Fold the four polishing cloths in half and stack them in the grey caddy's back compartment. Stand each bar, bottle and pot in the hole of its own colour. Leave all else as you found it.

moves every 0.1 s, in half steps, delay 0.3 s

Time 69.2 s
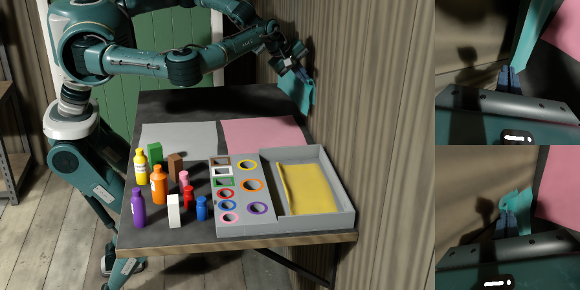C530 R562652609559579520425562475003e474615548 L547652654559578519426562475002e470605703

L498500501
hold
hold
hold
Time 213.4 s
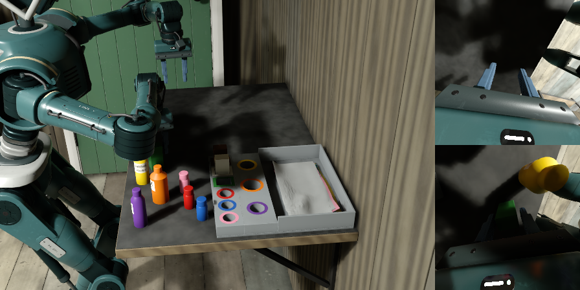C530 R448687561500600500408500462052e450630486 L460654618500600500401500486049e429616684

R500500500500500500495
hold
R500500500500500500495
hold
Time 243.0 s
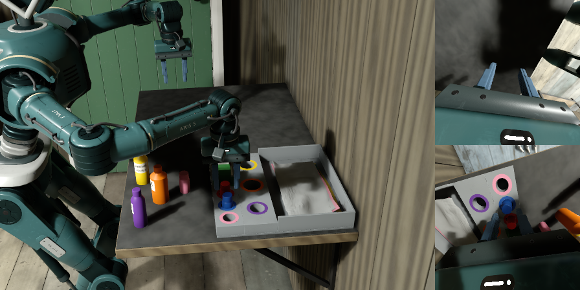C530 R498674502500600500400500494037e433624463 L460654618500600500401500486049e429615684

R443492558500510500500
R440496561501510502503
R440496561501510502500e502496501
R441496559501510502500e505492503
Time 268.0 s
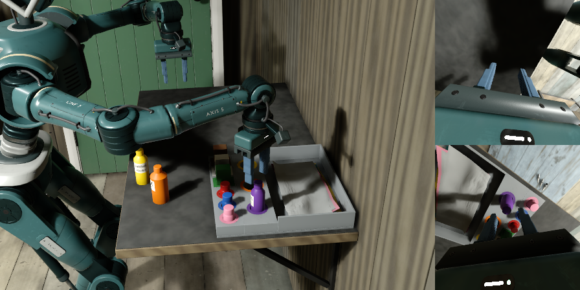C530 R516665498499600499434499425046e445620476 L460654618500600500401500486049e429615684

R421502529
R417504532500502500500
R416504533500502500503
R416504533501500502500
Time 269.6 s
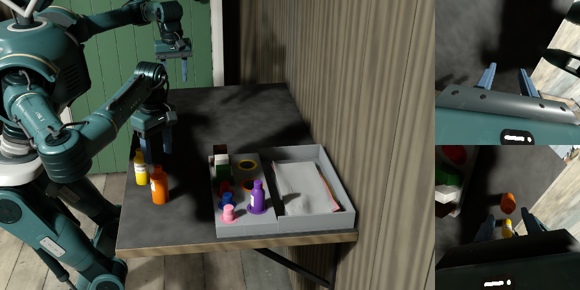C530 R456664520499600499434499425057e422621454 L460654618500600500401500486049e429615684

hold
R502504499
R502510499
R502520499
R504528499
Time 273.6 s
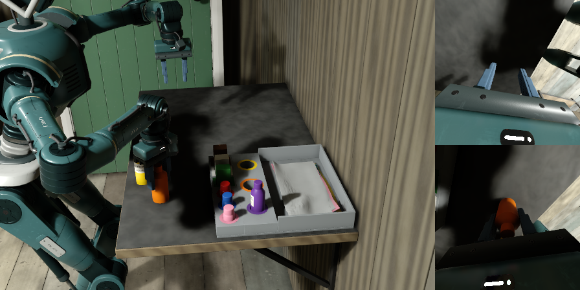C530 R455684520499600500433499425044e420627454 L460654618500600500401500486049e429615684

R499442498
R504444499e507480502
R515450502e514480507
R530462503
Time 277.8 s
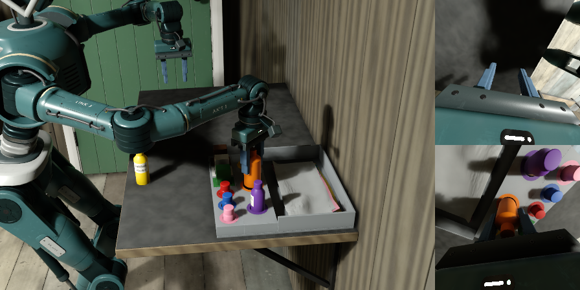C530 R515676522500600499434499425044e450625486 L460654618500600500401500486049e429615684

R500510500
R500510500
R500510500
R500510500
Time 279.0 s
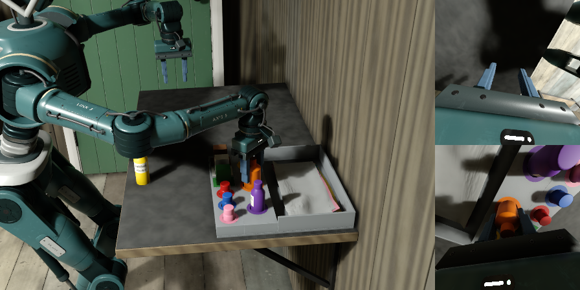C530 R515683522500600499434499425044e450628486 L460654618500600500401500486049e429615684

R500506500
R500508500
R500500500
hold
hold
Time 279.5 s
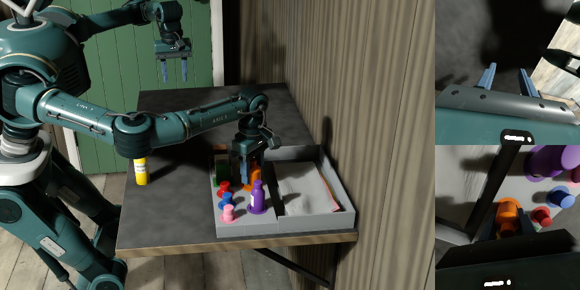C530 R515684522500600499434499425044e450629486 L460654618500600500401500486049e429615684

hold
hold
hold
R500500500500500500512
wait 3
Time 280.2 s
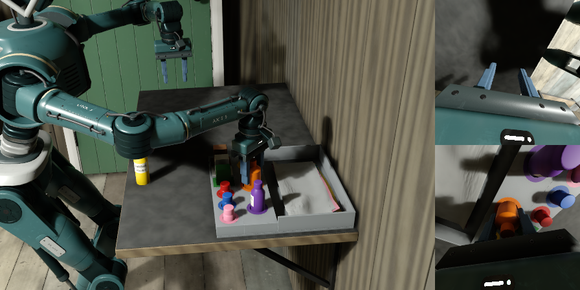C530 R515684522500600499434499425044e450629486 L460654618500600500401500486049e429615684

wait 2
R500494500
R500486500
R499474498
R499464498
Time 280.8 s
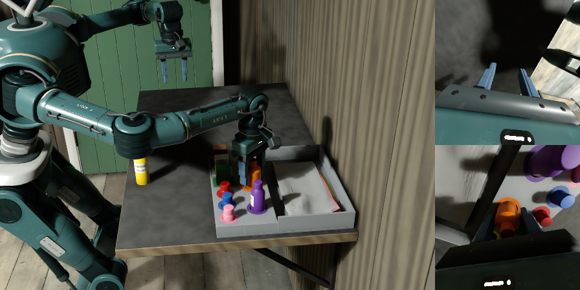C530 R515684522500600499434499425056e450629486 L460654618500600500401500486049e429615684

R500452500
R500444500
R498444501
R494446502
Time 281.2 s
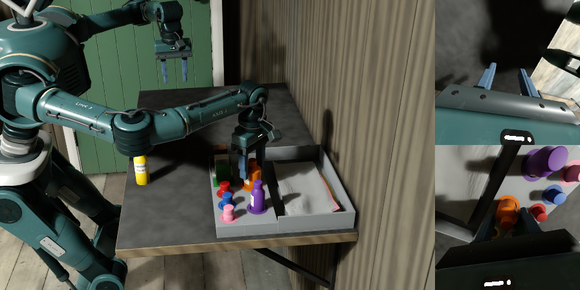C530 R515678522500600499434499425056e450627486 L460654618500600500401500486049e429615684

R483456505498498501500
R469464508
R448478514
R432488516
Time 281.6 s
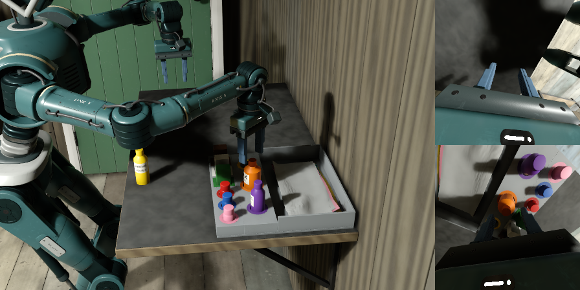C530 R515666522500600499434499425056e450622485 L460654618500600500401500486049e429615684

R421498521e472502458
R415502522
R413504523
R411506521
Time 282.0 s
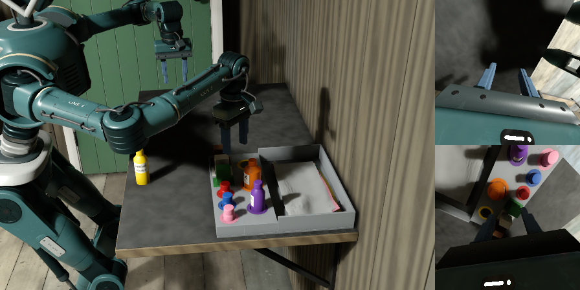C530 R503662525500600498435499424056e447621480 L460654618500600500401500486049e429615684

R413504523
R411504523
R413504523
R411504523
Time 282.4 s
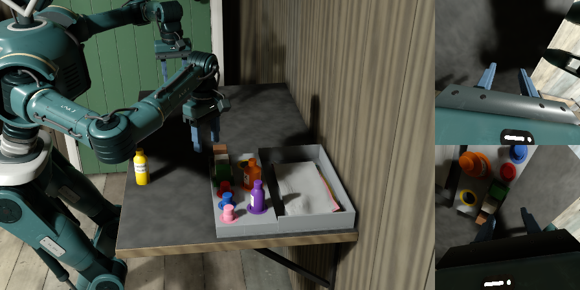C530 R485663530501600498435499424056e441622472 L460654618500600500401500486049e428615684

R411504523e488498487
R413504523501500502497e491496490
R413504523
R415506522
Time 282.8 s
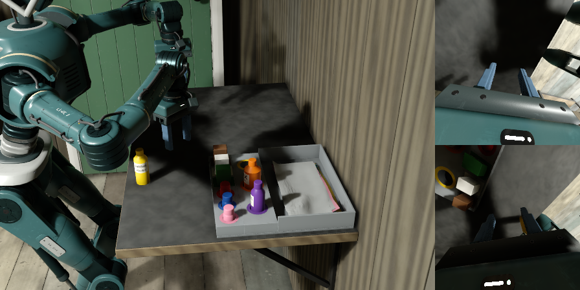C530 R466663535501600499435499424056e438624468 L460654618500600500401500486049e428615684

R423504520
R436502517
R456502512
R473502509
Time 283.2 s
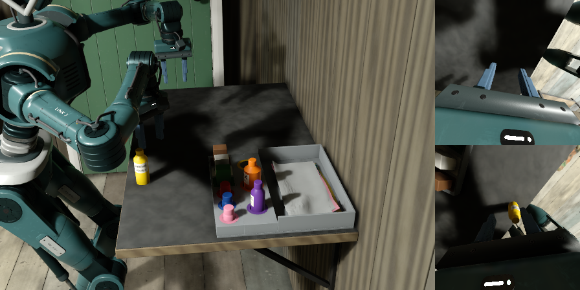C530 R448664539500600499434499424053e437624467 L460654618500600500401500486049e428615684

R487500505
R494500502
hold
hold
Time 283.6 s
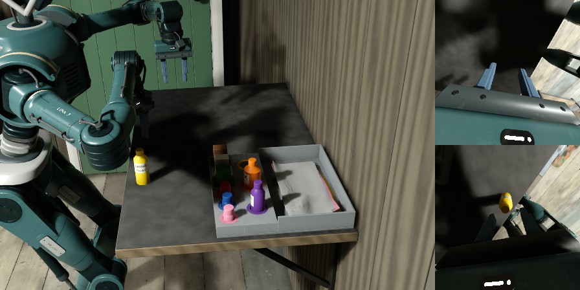C530 R439664542500600499435499424053e438624468 L460654618500600500401500486049e428615684

R502504499
R502510501
R504520501
R505528503500502500500
R507534502
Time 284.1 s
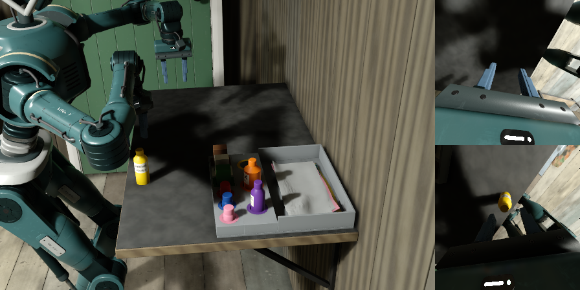C530 R439664542500600499435499424053e438624468 L460654618500600500401500486049e428615684

R505538503
R502542501
R502542501
R502540499
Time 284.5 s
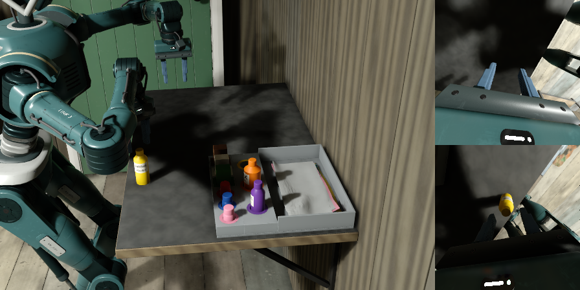C530 R440670542500600499434499425053e438627468 L460654618500600500401500486049e428615684

R500538500
R500534500
R500526500
R500518500
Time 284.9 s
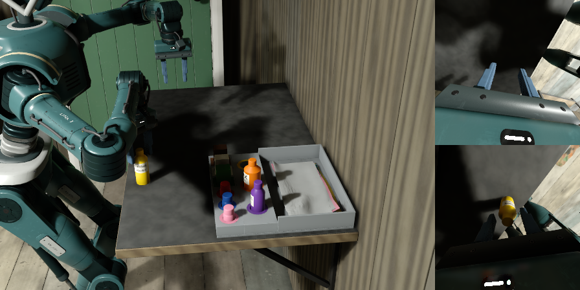C530 R441679542500600499434499425053e436631468 L460654618500600500401500486049e428615684

R500510500502500501500
R500504500
R500502500500500500500
hold
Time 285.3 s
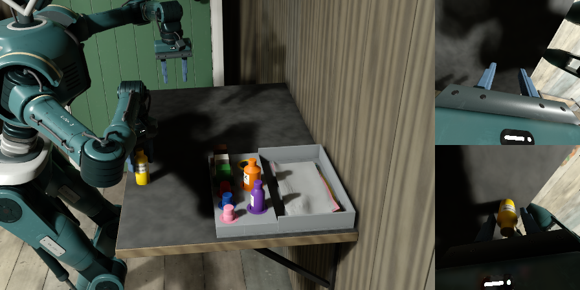C530 R441685542500600499434499425053e435634468 L460654618500600500401500486049e428615684

hold
R500500500500500500495
hold
hold
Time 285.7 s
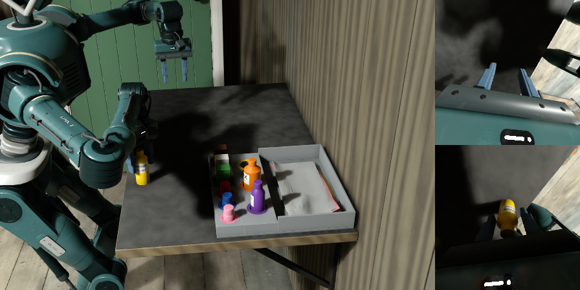C530 R441685542499600499434499425053e435634468 L460654618500600500401500486049e428615684

R500500500500500500495
hold
R500500500500500500495
hold
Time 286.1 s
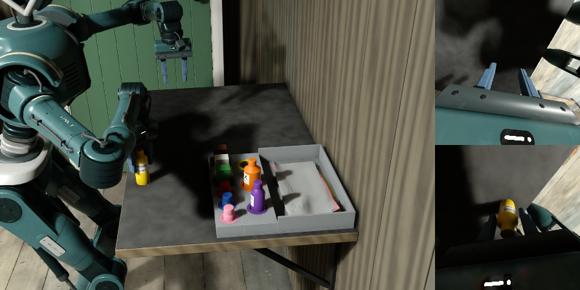C530 R441685542499600499434499425048e435634468 L460654618500600500401500486049e428615684

R500500500500500500495
hold
hold
hold
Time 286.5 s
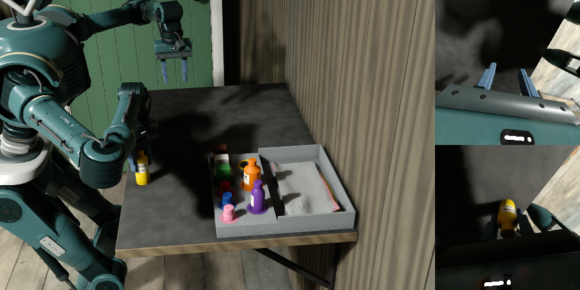C530 R441685542499600499434499425038e435634468 L460654618500600500401500486049e428615684

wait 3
R500494500e504506501 Le501508498
R500486500
R500472500
R500460500
R500450500
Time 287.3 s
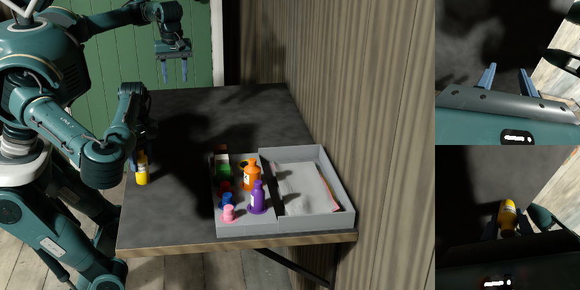C530 R441685542499600499434499425037e435635468 L460655618500600500401500486049e429615684

R500444500
R502442499498500501500
R504444499
R513452501
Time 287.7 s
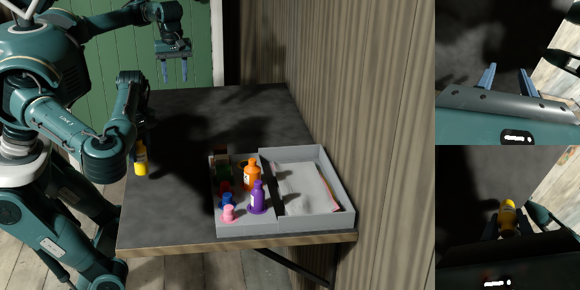C530 R441676542499600500434499425037e437632468 L460654618500600500401500486049e429616684

R525462502e508466506
R542476503e507468504
R557486504e508478506
R565494504
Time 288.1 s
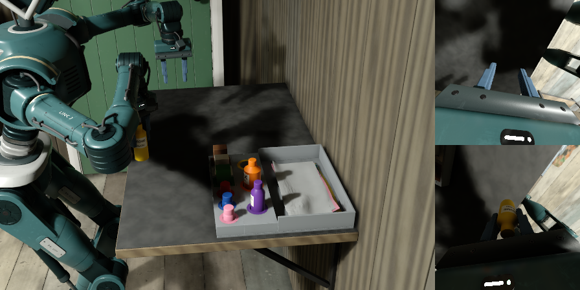C530 R442665542499600499434499425037e439627469 L460654618500600500401500486049e429616684

R571496504
R573500503
R572500506
R572500506
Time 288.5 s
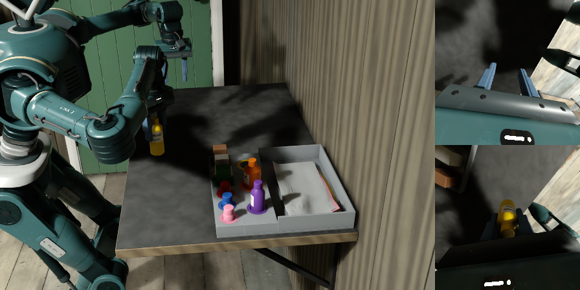C530 R455662543499600499434498425037e441622471 L460654618500600500401500486049e429616684

R574500505
R573500503
R573498503
R574498505e518492528
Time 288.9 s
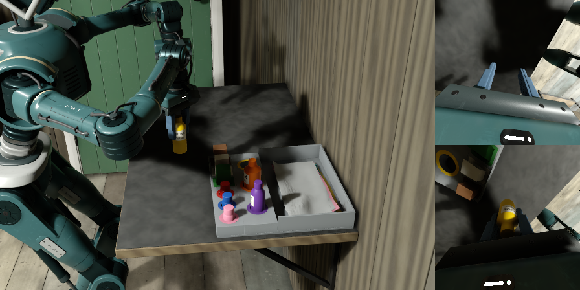C530 R470662544499600498434498425037e444622475 L460654618500600500401500486049e429616684

R574498505e518486530
R574500505
R574500505
R574498505
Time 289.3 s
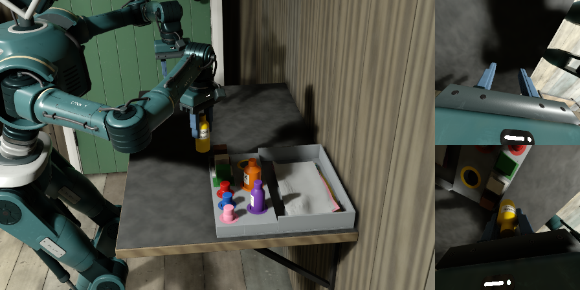C530 R486662545498600498434498425037e448622482 L460654618500600500401500486049e429616684

R571500504501500498500
R569504504
R561508505
R547518504
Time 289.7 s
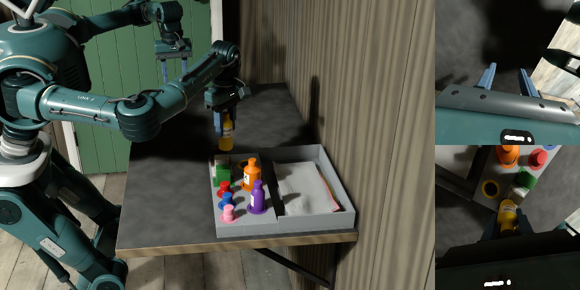C530 R501662546499600498434498425037e452620490 L460654618500600500401500486049e429616684

R532530502
R516538500
R506536500
R500528500
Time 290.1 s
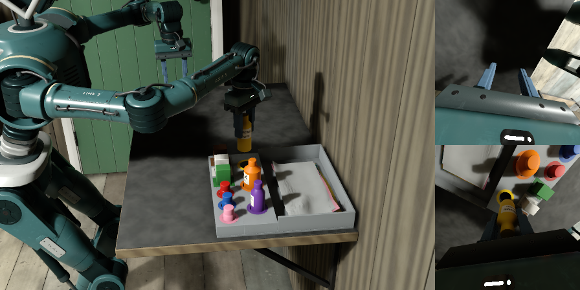C530 R512665547499600499434498425037e456620499 L460654618500600500401500486049e429616684

R500518500
hold
hold
hold
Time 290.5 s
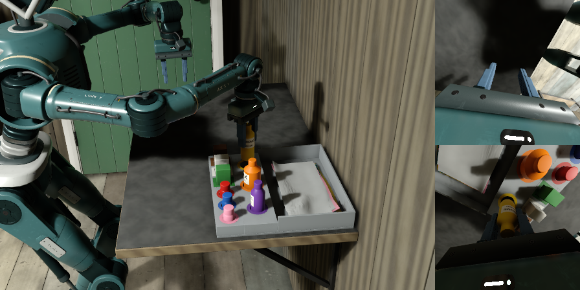C530 R514672547499600499434499425037e456623500 L460654618500600500401500486049e429616684

R500502500
R498506501
R498510501
R498510501
R500510500
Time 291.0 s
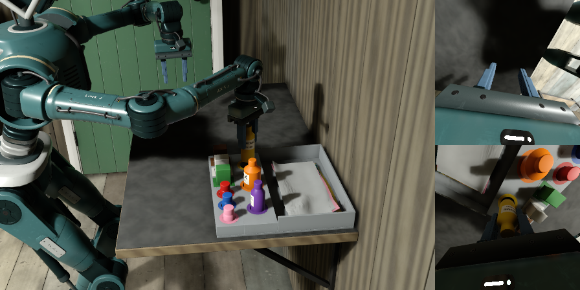C530 R514673547500600499434499425037e456624500 L460654618500600500401500486049e429616684

R500510500
R500510500
R500510500
R500510500
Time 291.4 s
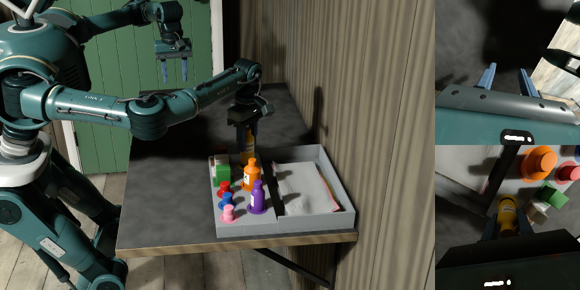C530 R514675547500600499434499425037e456625500 L460654618500600500401500486049e429616684

R500510500
R500510500
R500510500
R500510500
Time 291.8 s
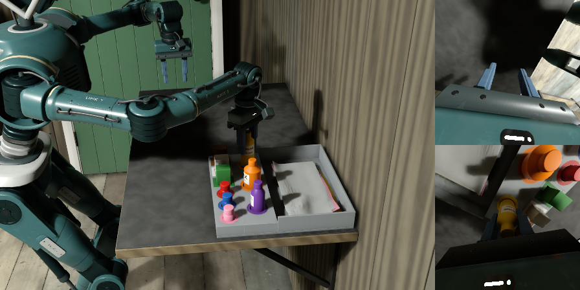C530 R514677547500600499434499425037e456626500 L460654618500600500401500486049e429616684

R500510500
R499510498
R499510498
R500510500
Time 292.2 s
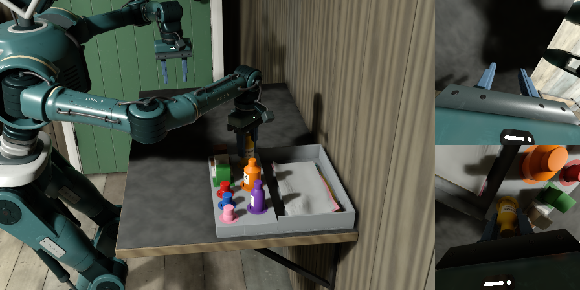C530 R514680547499600499434499425037e455627500 L460654618500600500401500486049e429616684

R500510500
R500510500
R500510500
R500510500
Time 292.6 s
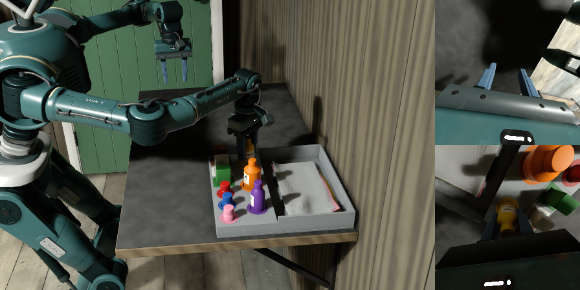C530 R514682547500600499434499425037e455628500 L460654618500600500401500486049e429616684

R500508500
R500506500e499496498
R500506500
R500500500
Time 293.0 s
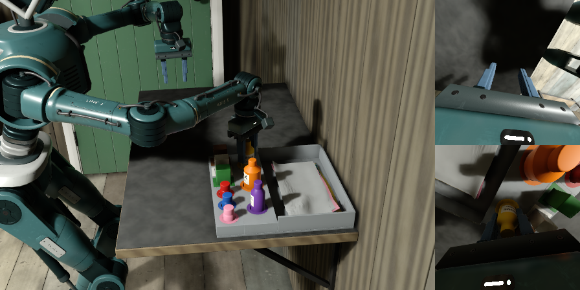C530 R514684547499600499434499425037e455629500 L460654618500600500401500486049e429616684

hold
hold
hold
hold
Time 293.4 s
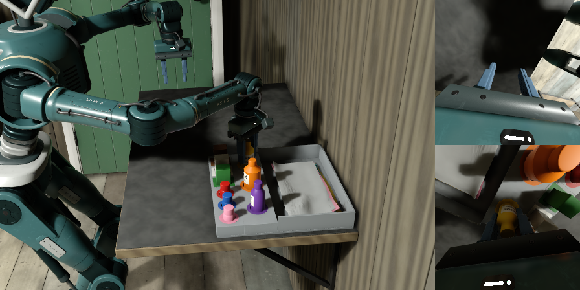C530 R514684547500600499434499425037e455629500 L460654618500600500401500486049e429616684

hold
R500500500500500500512
hold
hold
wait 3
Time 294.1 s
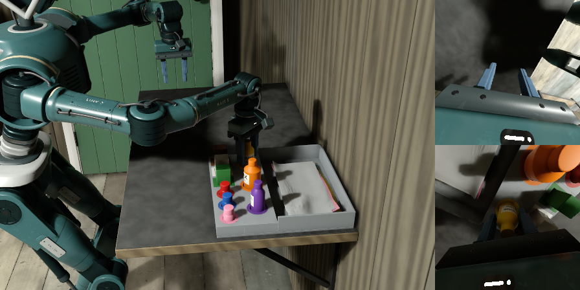C530 R514684547500600499434499425049e455629500 L460654618500600500401500486049e429616684

R500494500
R500488500
R500476500
R500466500
R500454500
R498448501498500501500
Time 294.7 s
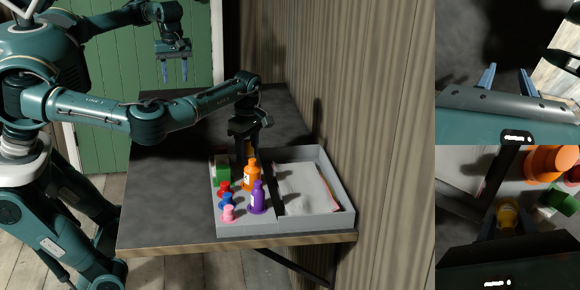C530 R514682547500600499434499425049e455628500 L460654618500600500401500486049e429616684

R498446501
R496446501500500500503
R485450498
R472452495500500500505
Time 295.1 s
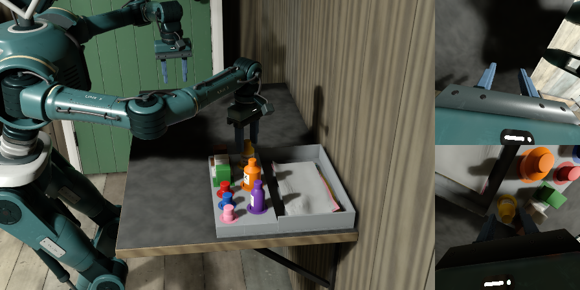C530 R513672547500600498434498425049e456624500 L460654618500600500401500486049e429616684

R457458493
R442462491500500500506
R431466489
R423468489499500502505e479476450 Le499500498
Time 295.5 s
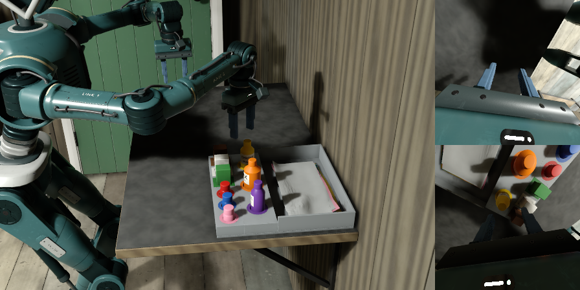C530 R509662547500600498434499425057e455620498 L460654618500600500401500486049e429616684

R421470490499500502500e475464451
R419468490501500502506e473460453
R418468488501500502500e475474459
R423470489501500502504e473474462
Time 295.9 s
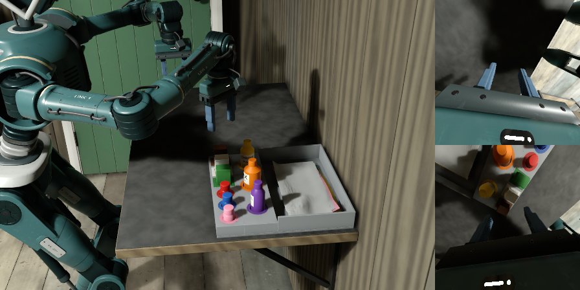C530 R495655544500600498434499425068e451617488 L460654618500600500401500486049e429616684

R431476491e478480471
R442478492e482482478
R459484494e485484483
R476490496e492488492
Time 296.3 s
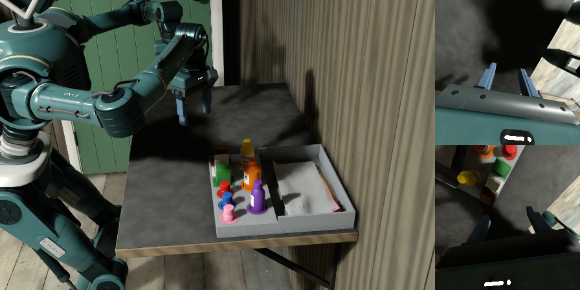C530 R478648542500600499434499425078e446611478 L460654618500600500401500486049e428615684

R489496499e495492495
hold
R500500500
hold
